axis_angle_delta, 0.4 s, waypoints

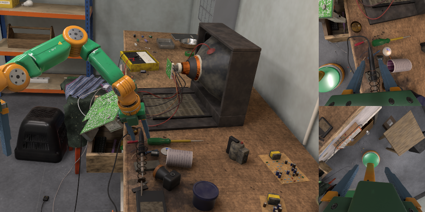R 279 6 291, 0 0 -100, 0 -100 0, 80. L 236 525 88, 1 39 -92, 76 60 26, 40. Camera 840 -201 706, -53 71 -47, 77 63 8

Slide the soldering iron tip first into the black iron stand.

right position: 0.0 -0.1 0.0; rotation: 0.71 -0.70 -0.11 0.1
left position: -0.2 -2.7 6.1; rotation: 0.56 -0.41 -0.72 0.7
